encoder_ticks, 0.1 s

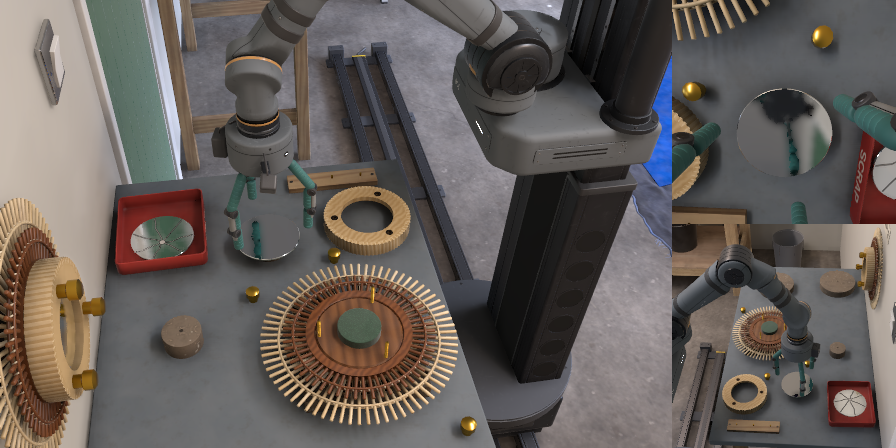R joints -57 55 41 105 -11 40 36, 521 144 65, 0 0 -100, 70 71 0, 124. Torso joints 779. Camera 544 1011 886, -12 -71 -69, -99 16 0
1402,2671,2510,3240,1928,2502,2462,124,779

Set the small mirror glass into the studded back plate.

1402,2671,2529,3238,1933,2484,2467,124,779
